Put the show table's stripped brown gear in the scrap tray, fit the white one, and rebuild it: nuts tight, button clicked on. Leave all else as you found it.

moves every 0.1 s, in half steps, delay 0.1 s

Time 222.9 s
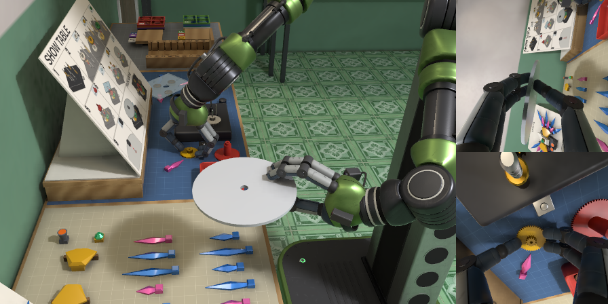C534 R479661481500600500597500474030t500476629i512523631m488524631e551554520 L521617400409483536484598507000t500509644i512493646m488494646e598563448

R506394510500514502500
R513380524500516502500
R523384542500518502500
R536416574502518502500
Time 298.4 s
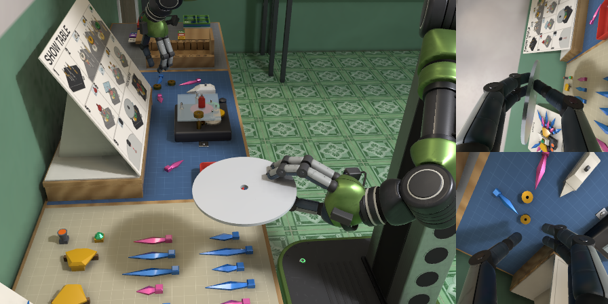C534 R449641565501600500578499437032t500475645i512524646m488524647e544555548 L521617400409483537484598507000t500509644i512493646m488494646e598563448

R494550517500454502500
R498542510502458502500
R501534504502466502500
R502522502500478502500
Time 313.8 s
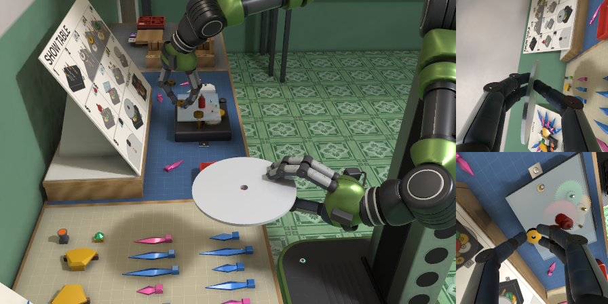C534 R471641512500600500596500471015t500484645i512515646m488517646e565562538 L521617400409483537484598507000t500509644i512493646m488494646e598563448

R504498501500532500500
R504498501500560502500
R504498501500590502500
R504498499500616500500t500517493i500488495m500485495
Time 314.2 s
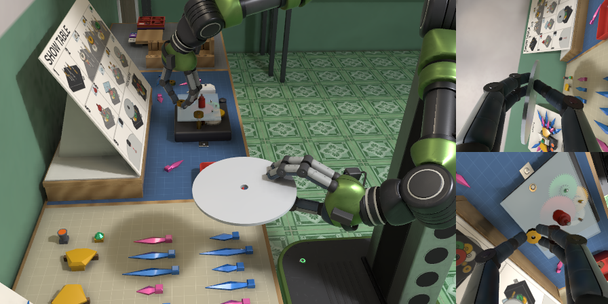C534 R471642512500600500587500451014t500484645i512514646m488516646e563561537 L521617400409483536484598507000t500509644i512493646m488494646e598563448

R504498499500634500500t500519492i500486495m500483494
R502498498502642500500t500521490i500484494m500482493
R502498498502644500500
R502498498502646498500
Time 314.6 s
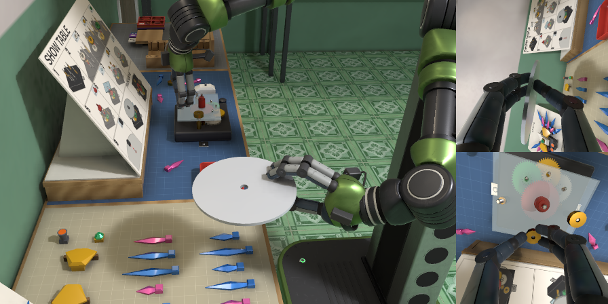C534 R472642512500600499530499405014t500484644i512514646m488516646e553558532 L521617400409483537484598507000t500509644i512493646m488494646e598563448

R500498500500646498500i500485494
R500498500500646498500
R500496500500638498500
R502496500500624498500
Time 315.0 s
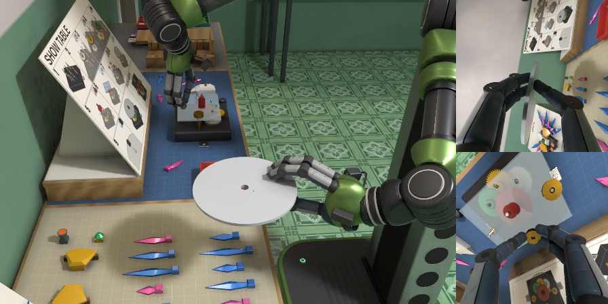C534 R472642512499600499450499414014t500484645i512513646m488516646e538550527 L522617400409483536484598507000t500509644i512493646m488494646e598563448

R502496502500600498500
R502496502500570498500
Rt500511496i500492497m500491497
R501496504500508498500t500499500i500499500m500499500
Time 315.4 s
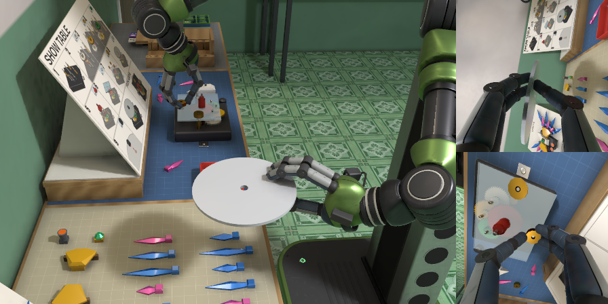C534 R472642512500600500413500452014t500484644i512514646m488516646e530544528 L521617400409483536484598507000t500509644i512493646m488494646e598563448

R501494504498476500500t500498500i500501500m500501500
R501494504498442500500t500498500i500502500m500502500
R501494504498410500500t500498499i500503499m500504499
R500496502500384500500t500498499i500502499
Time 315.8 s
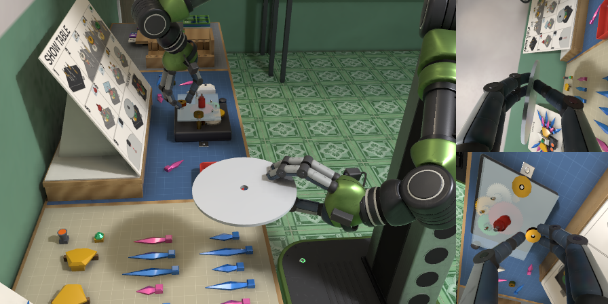C534 R472641512500600500422500438020t500481645i512517647m488518647e530545527 L521617400409483536484598507000t500509644i512493646m488494646e598563448

R502498502502368500500t500498500
R502498502502360500500t500499500m500501500
R502498502502356502500
R502498502502356502500i500502500
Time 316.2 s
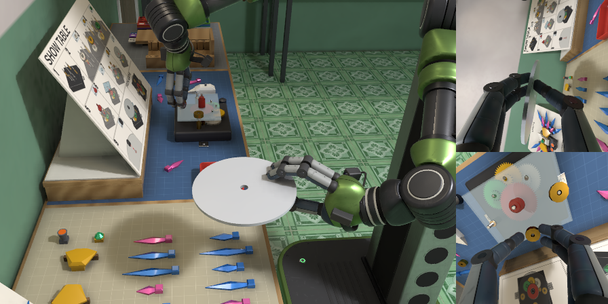C534 R471641512501600499485499401024t500479644i512519646m488521646e540551527 L521617400409483537484598507000t500509644i512493646m488494646e598563448

R502498502502356502500
R502500500502356502500t500500501m500501501
R500502500500362502500t500499501i500502501
R500502500500376502500
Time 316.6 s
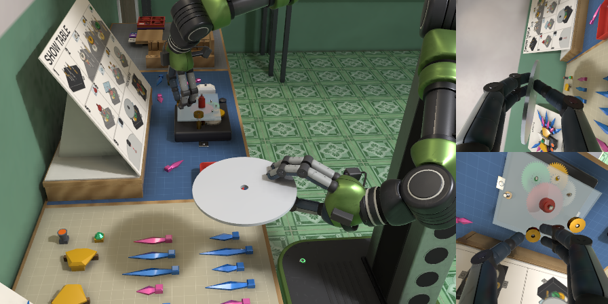C534 R472641512501600500563499422025t500479645i512520646m488521646e555558533 L521617400409483537484598507000t500509644i512493646m488494646e598563448

R500502500499400504500t500504500i500496500m500495500
R500500500499430504500t500504500i500495500
Rt500504500i500495500m500495500
R500498500498494502500t500504500i500495500m500495500
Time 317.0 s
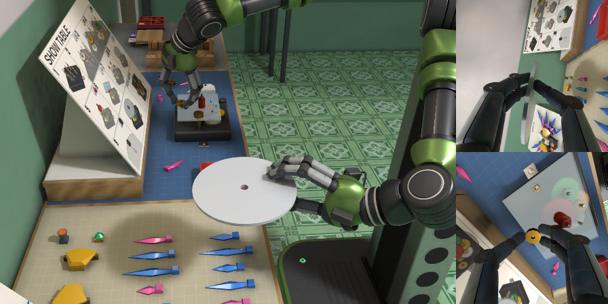C534 R471641512500600501594500466020t500481645i512518646m488518647e564561538 L521617400409483537484598507000t500509644i512493646m488494646e598563448

R502500500498526500500t500504500i500499500m500499500
R504500501498560500500t500507497i500494497m500493497
R504500501500590500500t500515493i500488495m500486494
R504500501500616500500t500522489i500483493m500481492
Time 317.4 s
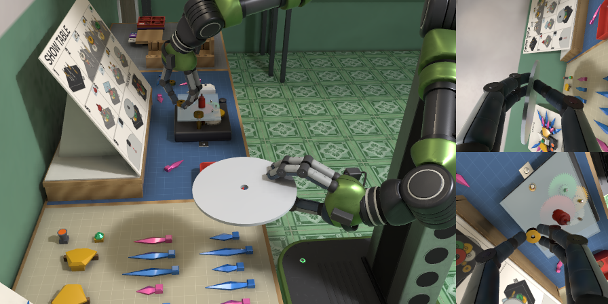C534 R471641512501600499587499451016t500483645i512515646m488517647e563561537 L521617400409483536484598507000t500509644i512493646m488494646e598563448

R504498501502632500500m500483493
R504498501502642500500
R504498501502644500500
R502496500502646498500
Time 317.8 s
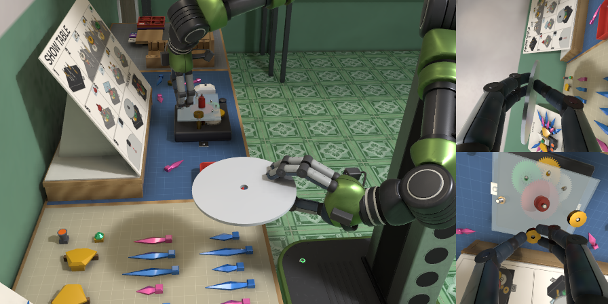C534 R472642512500600499530499405014t500484644i512515646m488515646e553557532 L521617400409483537484598507000t500509644i512493646m488494646e598563448

R502496500502646498500
R502496500500646498500
R502496500500638498500
R502496500500624498500
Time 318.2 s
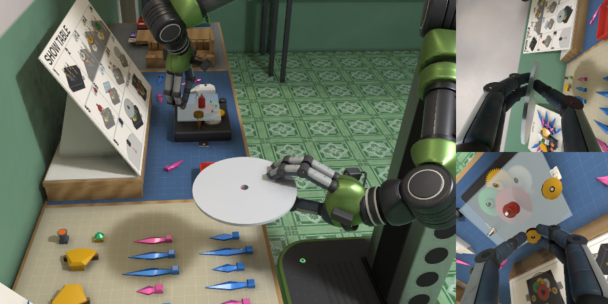C534 R472642512499600500450499414014t500484644i512515646m488515646e538550527 L522617400409483536484598507000t500509644i512493646m488494646e598563448

R502496500500600498500
R502496500498570498500
Rt500511495i500492497m500492497
R502494502498508498500t500499500i500499500m500499500
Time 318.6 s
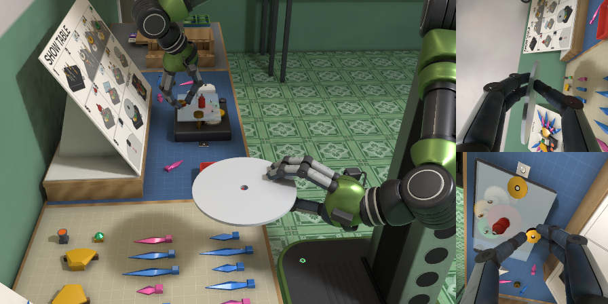C534 R472642512499600501414500449014t500484644i512515646m488515646e529544527 L521617400409483536484598507000t500509644i512493646m488494646e598563448

R502494502500474500500t500499500i500501500m500501500
R502494502500442500500t500498500i500503500m500502500
R502494502500410500500t500498500i500503500m500503500
R502494502500384500500
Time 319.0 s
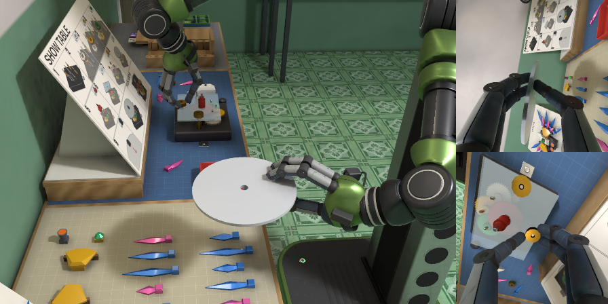C534 R472641512500600500422500438020t500481645i512518646m488517646e530545527 L521617400409483536484598507000t500509644i512493646m488494646e598563448

R502496502500368500500t500498500
R502498502500360500500t500499500i500501500m500502500
R502498502502356500500t500499500i500502500m500502500
R502498502502356502500t500499500i500502500m500502500
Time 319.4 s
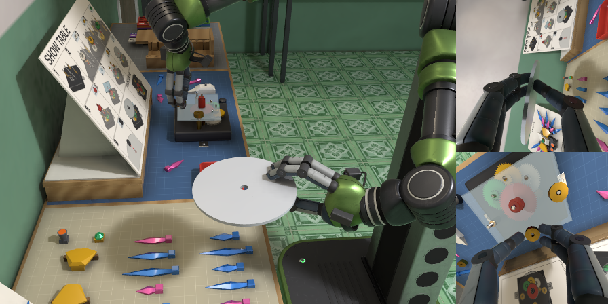C534 R471641512501600499485499401024t500479645i512519646m488520646e540551527 L521617400409483537484598507000t500509644i512493646m488494646e598563448

R502500502502356502500i500502500
R502502502502356502500m500501500 Li500527483m500523487
R502502500500362502500t500499500
R500502500500376502500i500501500
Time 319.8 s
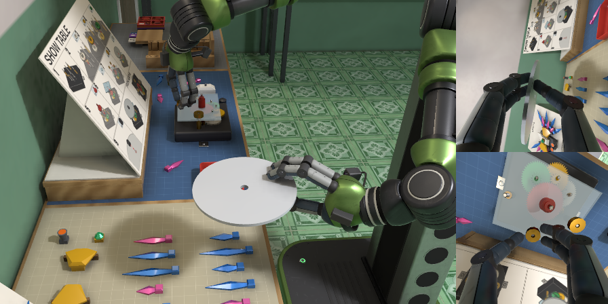C534 R471641512501600500563499422026t500478645i512521646m488521646e555558533 L521617400409483537484598507000t500509644i512493646m488494646e598563448

R500502500499402504500t500504500i500496500m500495500
R500500500499432504500t500504500
R502500500497460503500i500496500m500495500
R500498500498480502500t500504500i500496500m500495500
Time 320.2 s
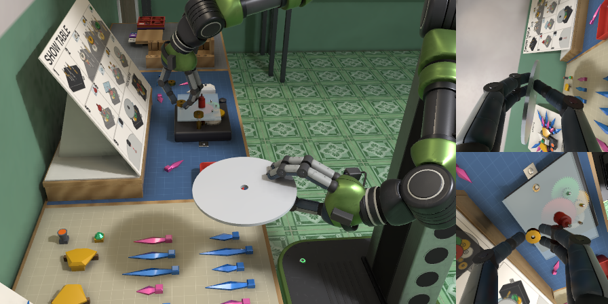C534 R471641512501600501594500466020t500481645i512518646m488518647e564561538 L521617400409483537484598507000t500509644i512493646m488494646e598563448

Ri500495500m500499500
Rt500499501i500500501m500499500
Rt500507497i500494497m500492497
Rt500515493i500487494m500486494
hold
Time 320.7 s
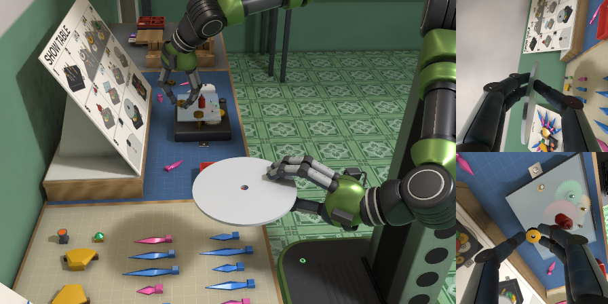C534 R471641512500600500596500471018t500482645i512517647m488517647e565562539 L521617400409483536484598507000t500509644i512493646m488494646e598563448

R502498500500508500500t500514494i500489496m500487495
R502498500500522500500
R504498501500548500500
R504498501500574500500
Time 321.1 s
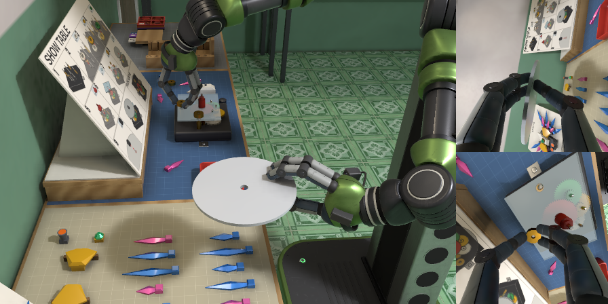C534 R471642512500600500594500467015t500484644i512515646m488516646e564562538 L521617400409483537484598507000t500509644i512493646m488494646e598563448

R504498501500604500500t500515494i500488496m500486495
R504498501502626500500i500489496
R504498501502638500500t500517492i500487495m500484494
R502498500502644500500t500519491i500486494m500483493
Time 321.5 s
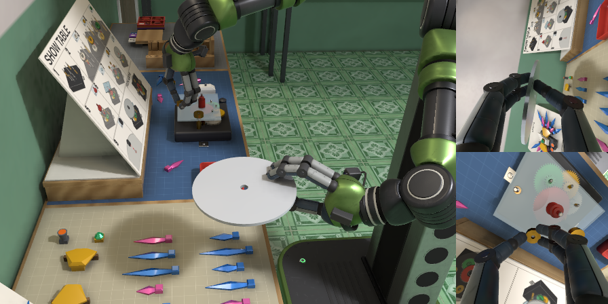C534 R472642512501600499572499431014t500484644i512515646m488515646e558559534 L521617400409483536484598507000t500509644i512493646m488494646e598563448

R502498500502644500500t500520491i500485494m500482493
R502498500502644498500
R502496500502644498500
R502496500500644498500
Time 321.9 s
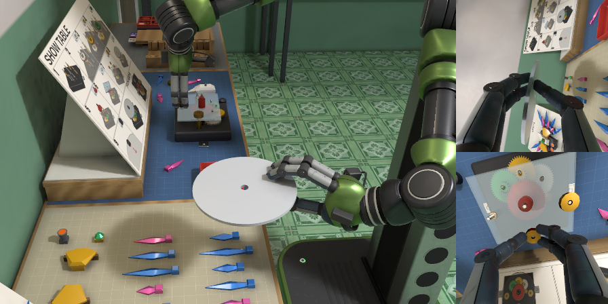C534 R472642512499600499489499401014t500484644i512514645m488515646e543553528 L522617400409483536484598507000t500509644i512493646m488494646e598563448

R502496500500632498500
R502496502500614498500
R502496502498584498500
R502496502498554498500t500515494i500489496m500486495
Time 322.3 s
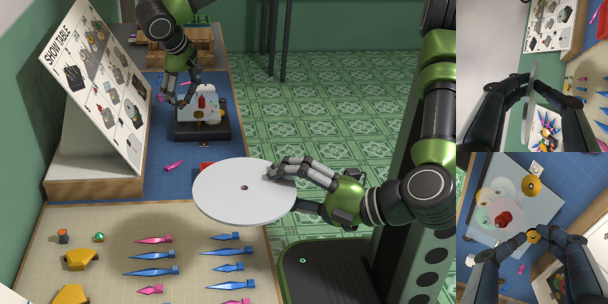C534 R472642512499600500423499436014t500484644i512514645m488515646e531545527 L521617400409483536484598507000t500509644i512493646m488494646e598563448

R502496502498522498500t500505499i500496499m500495499
R502494502498494500500t500499500i500501500m500501500
R502494502500458500500t500498500i500502500m500502500
R501494504500426500500t500497499i500503499m500503499
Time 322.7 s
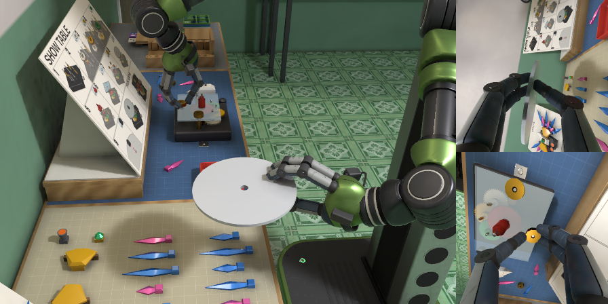C534 R472641512500600500412500453016t500482645i512516646m488516647e529544528 L521617400409483536484598507000t500509644i512493646m488494646e598563448

R500494502500396500500
R502496502500376500500m500502500
R502498502500362500500i500502500m500503500
R502500502500358500500t500499501i500502501
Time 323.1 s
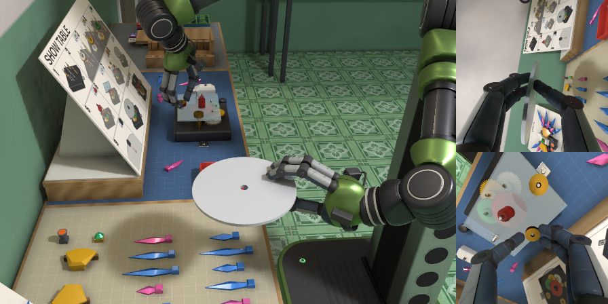C534 R472641512500600499447499415022t500480644i512519645m488519646e535548527 L521617400409483537484598507000t500509644i512493646m488494646e598563448

R502498502502356500500t500498501i500502501m500502500
R502498502502356502500t500498501i500502501
R502500502502354502500
R502502500500356502500t500499501
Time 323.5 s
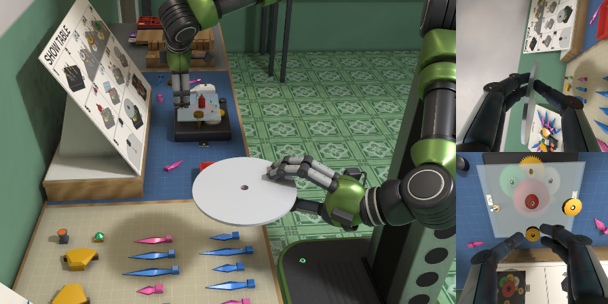C534 R471641512501600499526499403026t500478645i512521646m488521646e549556530 L521617400409483537484598507000t500509644i512493646m488494646e598563448

R502502500500368502500
R500502500499388504500t500503500i500496500m500497500
R500502500499418504500t500505500i500495500m500496500
R500500500499448504500t500505500
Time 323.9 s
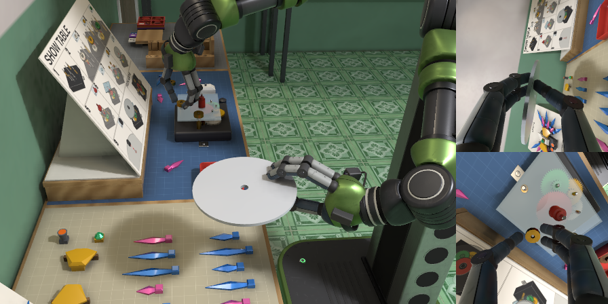C534 R472641512502600500586499449026t500477646i512521646m488521646e562561536 L522617400409483537484598507000t500509644i512493646m488494646e598563448

R500500500500480502500t500505500i500495500m500496500
R502498500498508502500t500501500i500495500m500501500
R504500501498542502500t500504498i500497499m500497499
R504500501498574500500t500513495i500491496m500490497
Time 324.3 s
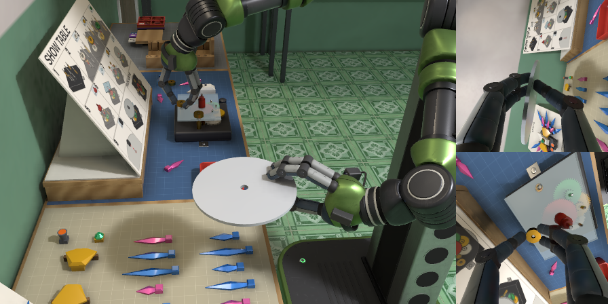C534 R471641512500600501594500466018t500482646i512516647m488518647e564562538 L521617400409483537484598507000t500509644i512493646m488494646e598563448

R502500500500604500500t500517493i500489495m500488496
R502498500500626500500t500514494i500492497m500491497
R502498500502638500500t500515493i500491496m500490496
R502498498502644500500t500517493i500489496m500488496
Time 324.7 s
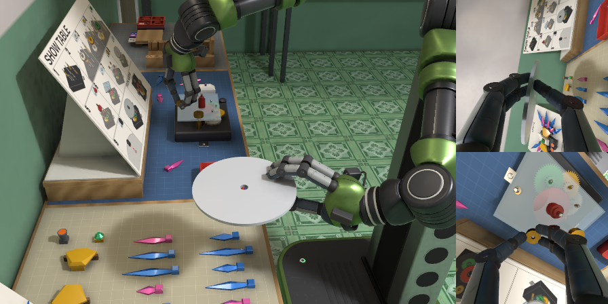C534 R472642512501600499573499431015t500483645i512514646m488516646e558559534 L521617400409483537484598507000t500509644i512493646m488494646e598563448

R502496498502646500500t500519492i500487495m500486495
R500496498502646498500t500521490i500485494m500484494
R500496500502646498500i500486494
R500496500500644498500m500485494
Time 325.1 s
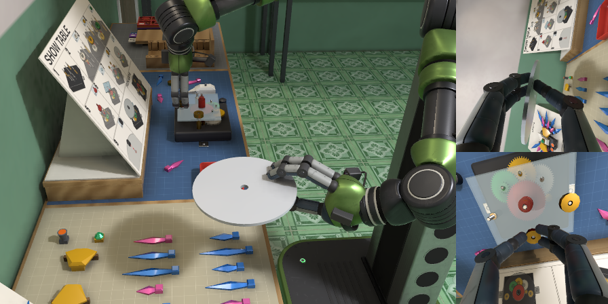C534 R472642512499600499489499401014t500484644i512514645m488516646e543553528 L522617400409483537484598507000t500509644i512493646m488494646e598563448

R500496500500632498500
R500496502500614498500
R502496502500584498500
R502496502500554498500t500516493i500490496m500489496
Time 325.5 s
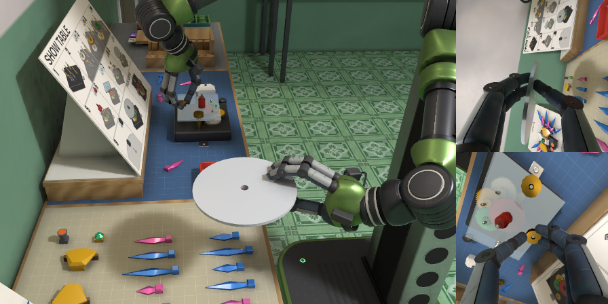C534 R472642512499600500423499436014t500484644i512514645m488516646e531545527 L522617400409483536484598507000t500509644i512493646m488494646e598563448

R499494504500522498500t500505498i500496499m500496499
R499494504498494500500t500499500i500501500m500501500
R499492504498458500500t500498500i500502500m500502500
R501492504498428500500t500497500i500503500m500503500
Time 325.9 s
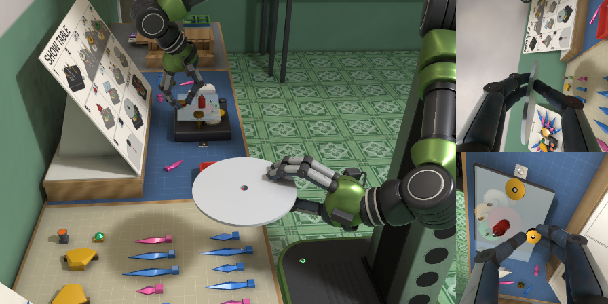C534 R472642512500600501411500454016t500483644i512515646m488517646e528544528 L521617400409483536484598507000t500509644i512493646m488494646e598563448

R499494504500396500500
R502496502500374500500i500501499
R502498502502362500500
R503498503502358500500
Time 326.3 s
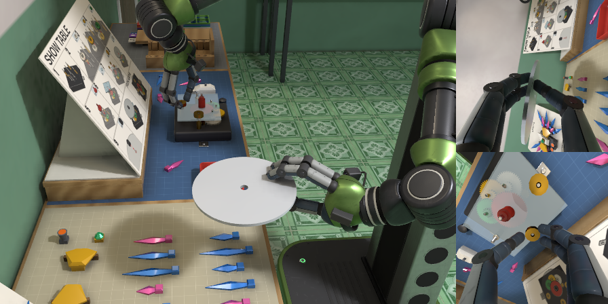C534 R471641512500600499447499415022t500480645i512518646m488520646e535548527 L521617400409483537484598507000t500509644i512493646m488494646e598563448

R502498502502356502500i500501500
R502498502502356502500
R502500502500356502500i500502501
R500502500500358502500t500499500i500502501m500501500
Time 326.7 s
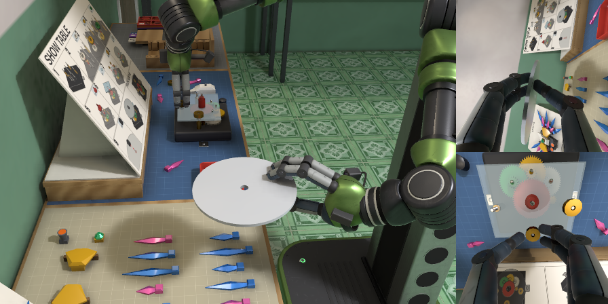C534 R471641512501600499526499403023t500479645i512519645m488520646e550556530 L521617400409483537484598507000t500509644i512493646m488494646e598563448

R500502500500368502500t500498501i500502501
R500502500499386504500t500502501i500497501m500497501
R500500500499416504500t500503501i500496501
R500500500499446504500t500505500i500495500m500496500
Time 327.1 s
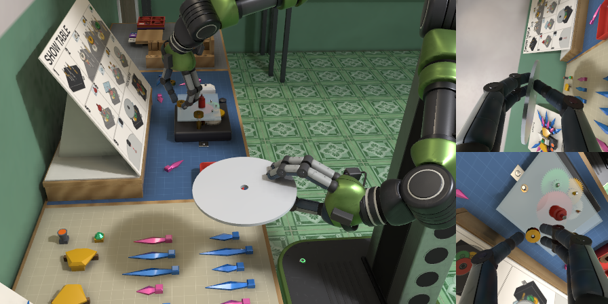C534 R471641512502600500586499449024t500478645i512520647m488520646e562561536 L521617400409483537484598507000t500509644i512493646m488494646e598563448

R500500500499472504500t500505500i500494500m500494500
Rt500505500i500497500m500499500
Rt500505498i500495498m500496498
Rt500513494i500488495m500489495
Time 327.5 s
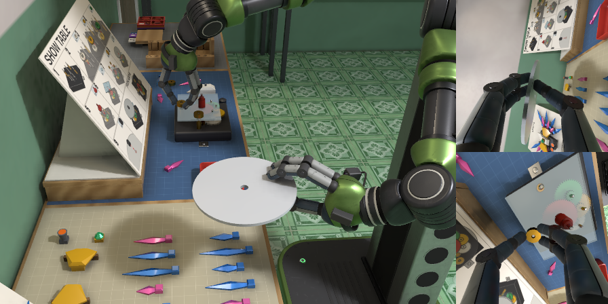C534 R471641512500600500596500471017t500483646i512517648m488517647e565562538 L521617400409483537484598507000t500509644i512493646m488494646e598563448

Rt500520490i500482492m500482493
Rt500522489i500481492m500482493
R502498500500504500500m500482493
R504498501500512500500i500481492
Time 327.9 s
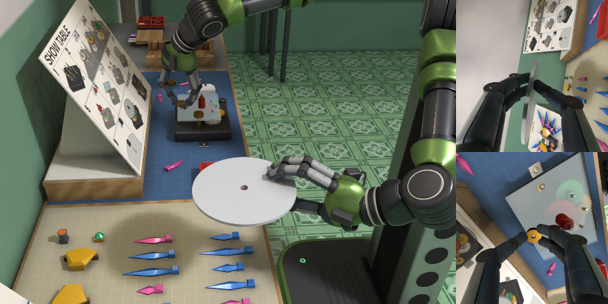C534 R471642512500600500596500471014t500485645i512516647m488516646e565562539 L521617400409483537484598507000t500509644i512493646m488494646e598563448

R504498501500532500500
R504498501500560500500
R504498501500590500500
R504498501500616500500
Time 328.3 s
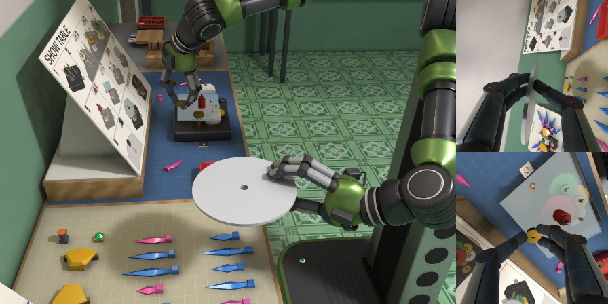C534 R471642512500600500587500451014t500484645i512515646m488516646e563561537 L521617400409483536484598507000t500509644i512493646m488494646e598563448

R504498501500634500500
R504498501502642500500
R504498501502644500500
R504498501502644498500
